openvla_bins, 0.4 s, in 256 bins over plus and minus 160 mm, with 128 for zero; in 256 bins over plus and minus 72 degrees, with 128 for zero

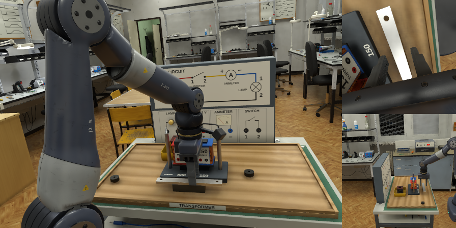R 65 176 728, 10 96 27, -24 29 -93, 44. Camera 1294, -10 -96 -27

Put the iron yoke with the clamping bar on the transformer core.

131 149 135 128 128 128 102
